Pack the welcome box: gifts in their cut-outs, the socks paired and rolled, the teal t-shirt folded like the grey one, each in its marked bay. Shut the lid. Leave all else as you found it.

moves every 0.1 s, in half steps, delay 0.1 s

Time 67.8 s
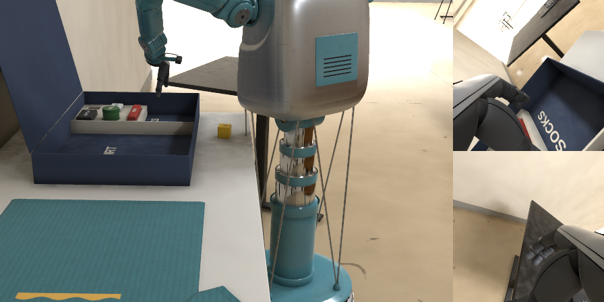C520 R580618890500600500427500569068t515505624i521588626m504588626e657535849 L447631762492599511490510401096t515510624i521398626m504396625e453534684

L500500504 B500500502
L499500506500502500500 B500500503
L500500509 B500500505
L502500510500504500500 B500500506
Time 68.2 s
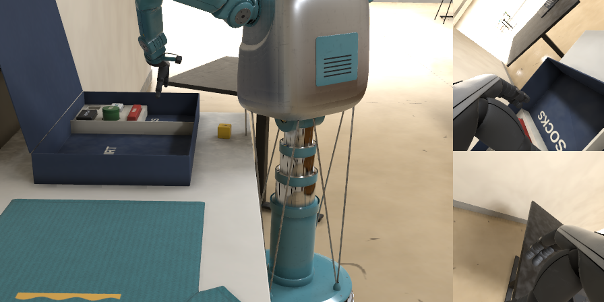C520 R579618890500600500427500568068t515505624i521588626m504588626e657535850 L447630762492599511489510401096t515510624i521398626m504396625e453534684

L502500513 B500500507
L500500516500504500500 B500500509
L500500516500504500500 B500500510
L501500519500504500500 B500500511
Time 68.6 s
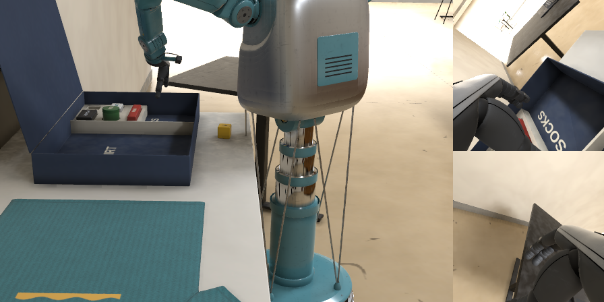C520 R576618890500600500425500566068t515505624i521588626m504588626e655535852 L447630762492599511489510401096t515510624i521398626m504396625e452533684

L500500521500506500500 B500500512
L501500523500506500500 B500500514
L500500525500506500500 B500500515
L502500526500506500500 B499500516
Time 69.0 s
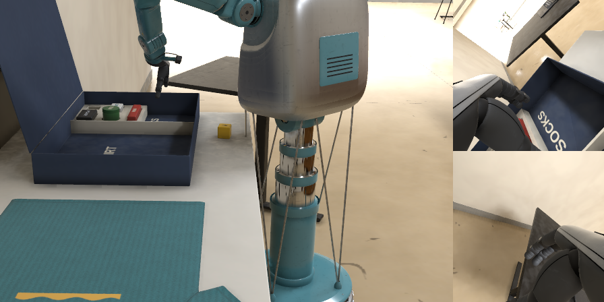C520 R570618891500600500423500563068t515505624i521588626m504588626e651535855 L447630762492599511489510401096t515510624i521398626m504396625e452533685

L503500529500506500500 B499500517
L502500530500508500500 B500500518
L501500532500508500500 B500500518
L501502532501508498500 B500500519
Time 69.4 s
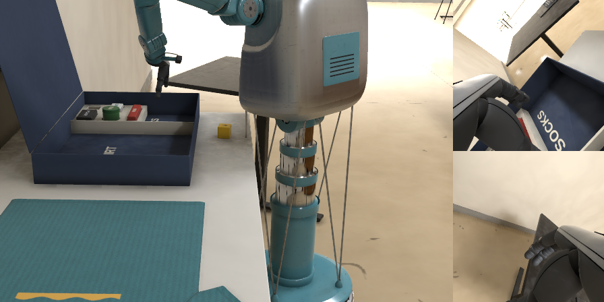C520 R563618891500600500419500559068t515505624i521588626m504588626e646535860 L447630762492599511489510401096t515510624i521398626m504396625e451532685

L503500533500508500500 B500500520
L503500536502508501500 B500500521
L503500538502510501500 B500500522
L503500538500510500500 B500500522
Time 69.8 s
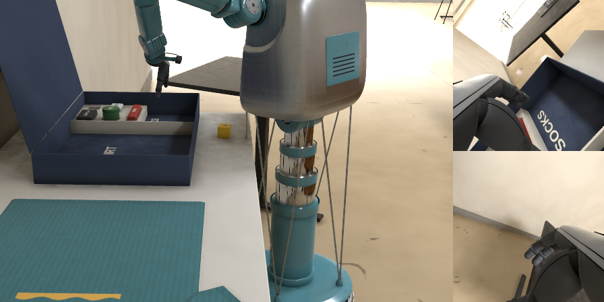C520 R555618891500600500416500554068t515505624i521588626m504588626e639535865 L447631762492599511490510401096t515510624i521398626m504396625e451532685

L503500538500510500500 B500500523
L502500539500510500500 B500500523
L502500539500510500500 B499499523
L503500540501510498500 B499499524
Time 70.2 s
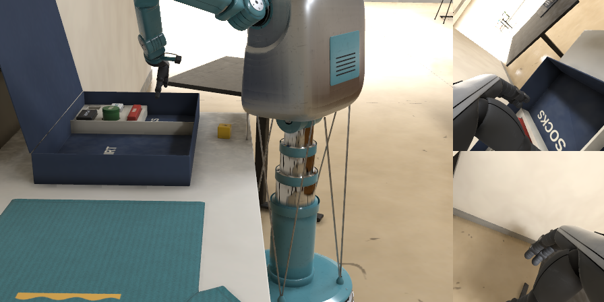C520 R545618890500600500412500548068t515505624i521588626m504588626e631535870 L447631762492599511489510401096t515510624i521398626m504396625e451533684

L503500540502510501500 B500500524
L503500540502510501500 B500500524
L501500541500510500500 B500500524
L503500540500510500500 B500500524
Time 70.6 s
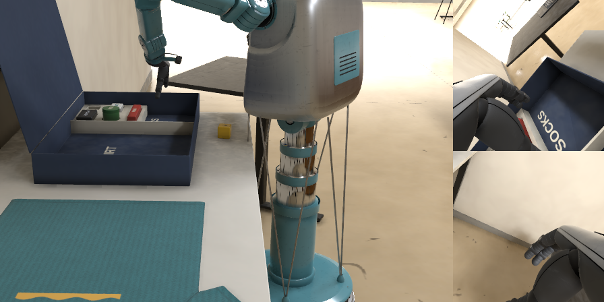C520 R535618888500600500409500541068t515505624i521588626m504588626e622535875 L447631762492599511489510401096t515510624i521398626m504396625e453535683

L504500539500510500500 B500500524
L504500539501510498500 B500500524
L502500539503508499500 B500500524
L502500539502508501500 B500500523
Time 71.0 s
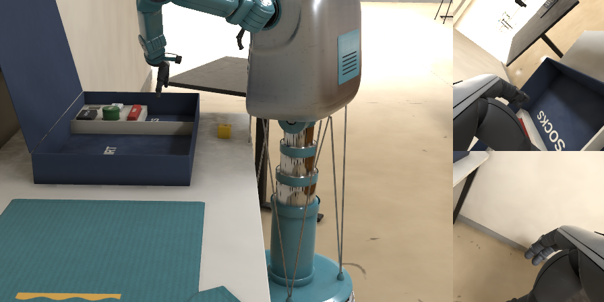C520 R525618885500600500406500534068t515505624i521588626m504588626e613535879 L447631762493599511489510401096t515510624i521398626m504396625e454537681

L502498539500510500500 B499500522
L503498538500510500500 B499500522
L502500535500510500500 B500500522
L502500535500508500500 B500500521
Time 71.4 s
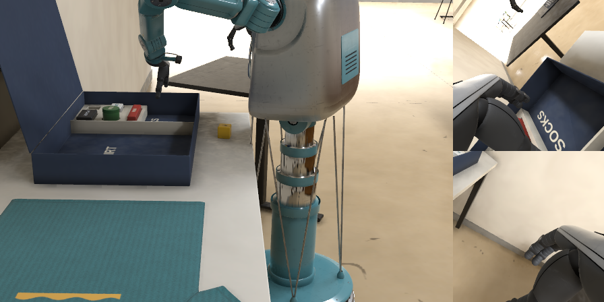C520 R517618882500600500404500527068t515505624i521588626m504588626e605535882 L447630762492599511490510401096t515510624i521398626m504396625e457540679

L502502535500508500500 B500500520
L503500533502508501500 B500500519
L502500530502508501500 B500500519
L503500529500508500500 B500500518
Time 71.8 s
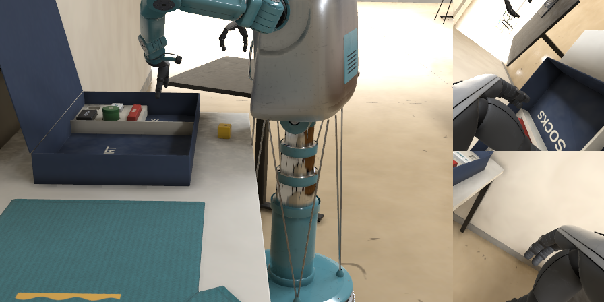C520 R509618879500600500402500521068t515505624i521588626m504588626e596535884 L447631762492599511490510401096t515510624i521398626m504396625e458542677

L503500529500506500500 B500500517
L502500526500506500500 B500500515
L501498523500506500500 B500500514
L501500523500506500500 B500500513
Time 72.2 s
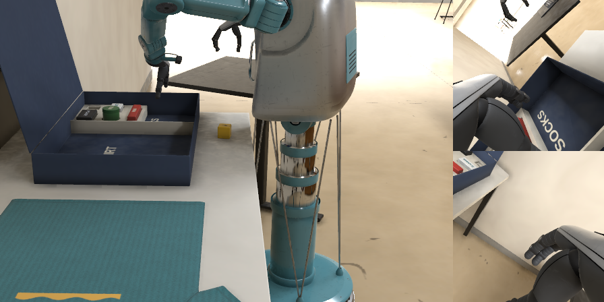C520 R502618876500600500401500516068t515505624i521588626m504588626e590535886 L447631761492599511490510401096t515510624i521398626m504396625e460544676

L500500521500506500500 B500500513
L501500519 B500500512
L500500516500504500500 B499500510
L501500514 B499500508
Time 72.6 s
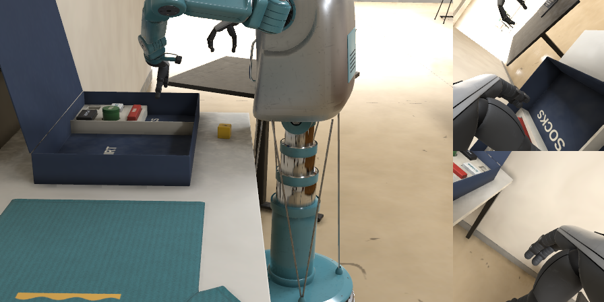C520 R498618874500600500401500512068t515505624i521588626m504588626e584535887 L447631761492599511490510401096t515510624i521398626m504396625e462545676

L502500513500502500500e496500512 B500499507
L500500509500502500500e495496509 B500499506
L498500508 B500500505
L500500504502502501500
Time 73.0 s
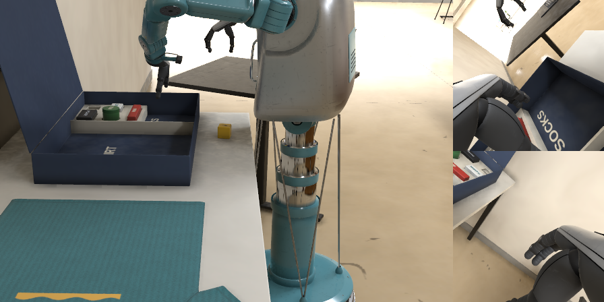C520 R496618873500600500401500510068t515505624i521588626m504588626e582535887 L447631762492599511490510401096t515510624i521398626m504396625e463545676

L501500503 B500500502
hold
hold
hold
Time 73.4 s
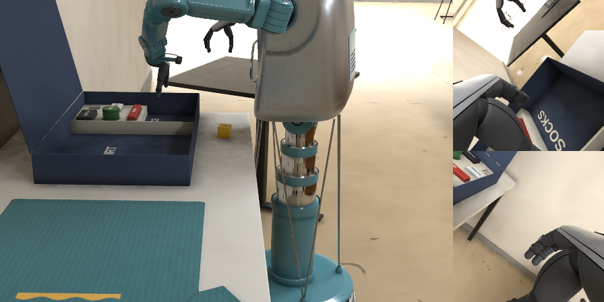C520 R495618872500600500400500510068t515505624i521588626m504588626e581535887 L447631762492599511490511401096t515510624i521398626m504396625e463546675

hold
B500500502
B500500511
B499500526
B498500541
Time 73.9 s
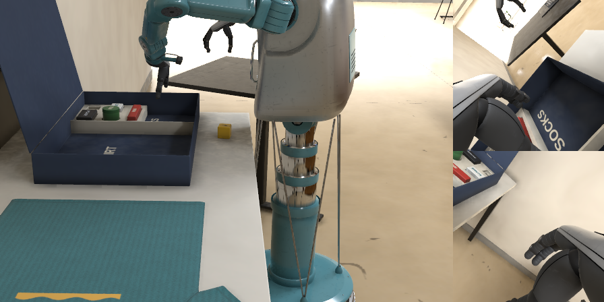C520 R493618871500600500400500508068t515505624i521588626m504588626e579535888 L447631760492599511491511401096t515510624i521398626m504396625e464546674

B498500553
B498499562
B497499567
B497500567
